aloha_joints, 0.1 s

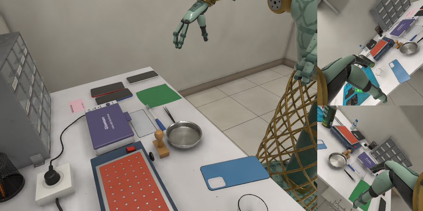R joints 166 -11 -20 122 68 -24 -70, 404 -216 245, 0 0 -100, 100 0 0, 81, tips 13 -10 103, 18 89 104, 3 90 105. L joints 152 48 57 125 96 69 -109, 374 151 287, 0 0 -100, -100 0 0, 81, tips 13 10 103, 18 -89 104, 3 -90 105. Torso joints 641. Camera 746 337 459, -28 -77 -57, -91 41 -9
[2.650, 0.834, 0.990, 2.179, 1.670, 1.205, -1.898, 1.00, 0.013, 0.010, 0.103, 0.018, -0.089, 0.104, 0.003, -0.090, 0.105, 2.889, -0.195, -0.342, 2.124, 1.181, -0.419, -1.220, 1.00, 0.013, -0.010, 0.103, 0.018, 0.089, 0.104, 0.003, 0.090, 0.105, 0.641]

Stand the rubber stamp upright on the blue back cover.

[2.650, 0.833, 0.991, 2.177, 1.673, 1.206, -1.900, 1.00, 0.013, 0.010, 0.103, 0.018, -0.089, 0.104, 0.003, -0.090, 0.105, 2.929, -0.073, -0.255, 2.122, 0.930, -0.300, -1.022, 1.00, 0.013, -0.010, 0.103, 0.018, 0.089, 0.104, 0.003, 0.090, 0.105, 0.641]
